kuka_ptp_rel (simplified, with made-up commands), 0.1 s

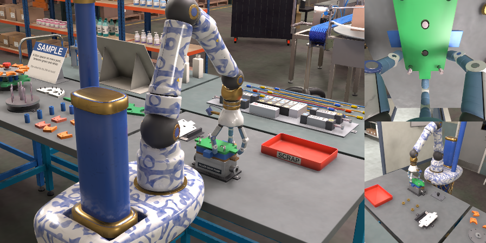R joints -14 15 -20 129 8 37 19, 402 -23 109, 1 -1 -100, 87 -50 1, 83, tips 0 -56 147, 46 27 147, -34 20 147. Torso joints 579. Base. Camera -877 -813 784, 73 58 -36, 62 -79 1

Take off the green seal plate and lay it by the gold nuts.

GRIP(63.1)
SET_thumb({thumb_x 0.0, thumb_y 6.0, thumb_z -0.5})
SET_index({index_x -7.6, index_y -5.1, index_z -2.4})
SET_middle({middle_x 6.8, middle_y -3.4, middle_z -2.7})
